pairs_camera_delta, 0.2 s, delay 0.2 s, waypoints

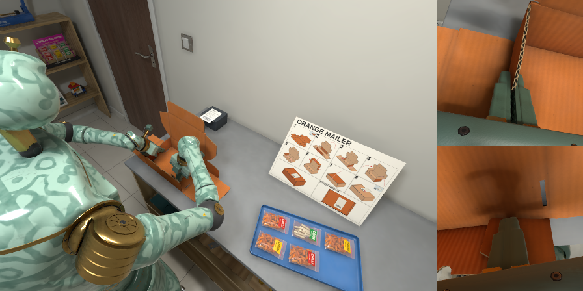R -181 152 967, -32 72 61, 74 59 -32, 0. L -295 21 1104, 39 19 90, 77 46 -43, 3. Base. Camera 1657, 2 -70 -71

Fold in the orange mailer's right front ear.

R: position x=+4 y=-6 z=+3 rotation rx=+1.7 ry=+0.9 rz=-0.8 grip=+1 | L: position x=+1 y=+1 z=+2 rotation rx=-0.1 ry=-0.5 rz=-0.3 grip=-3 | base forward=+0 left=+0 turn_left=+0.0
